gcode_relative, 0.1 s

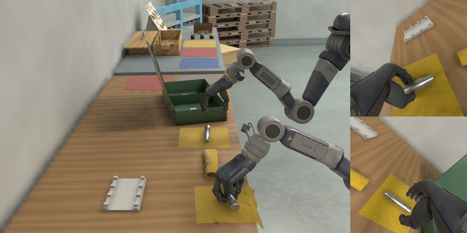R 575 -116 952, -1 0 -100, 100 0 -1, 50, tips 15 14 124, 21 79 126, 4 79 125, -12 80 122, -28 81 109. L 550 345 869, 0 0 -100, -95 -32 0, 20, tips 14 -29 124, 25 -63 126, 8 -65 125, -10 -42 56, -22 -42 51. Base. Camera 621 1350 1542, 7 -92 -38, -100 -6 -4

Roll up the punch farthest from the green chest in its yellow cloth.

T1 G91 G1 X0.0 Y0.0 Z0.0 A0.0 B0.0 C0.0 S50.0
T2 G91 G1 X-2.0 Y0.3 Z-0.2 A0.0 B0.0 C-1.5 S5.1
